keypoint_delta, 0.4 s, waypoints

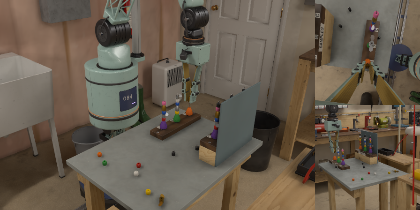R 146 566 1276, 0 100 1, -73 -1 68, 16. Camera 682, 0 43 90, 100 -1 0

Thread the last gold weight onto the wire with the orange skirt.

R499528501498499502505500496
